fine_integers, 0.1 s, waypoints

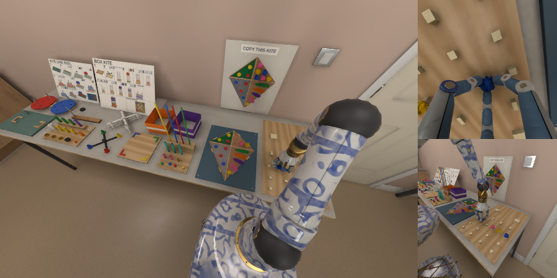R 461 -138 779, 0 1 -100, 78 62 0, 25, tips 0 -19 146, 17 10 146, -19 11 146. Base. Camera 12 170 1520, 58 15 -80, 25 -97 0
46068,-13839,77920,-13607,-28277,-61,2457,0,-1927,14619,1740,1013,14646,-1869,1056,14626,0,0,0

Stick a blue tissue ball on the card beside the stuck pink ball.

46092,-13836,77954,-13487,-28332,-60,842,0,-1307,14372,721,462,14192,-845,500,14244,22,61,-7
